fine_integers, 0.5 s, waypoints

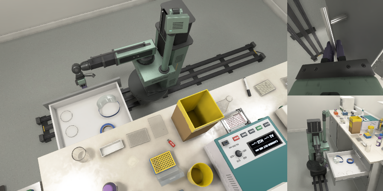R 602 78 32, -1 56 -83, 0 83 56, 12. Base. Camera 471 908 1418, -18 -39 -90, -92 39 2
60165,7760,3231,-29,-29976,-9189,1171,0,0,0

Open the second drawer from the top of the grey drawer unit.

60167,7216,3235,-119,-30130,-9122,3970,-4,-3,0
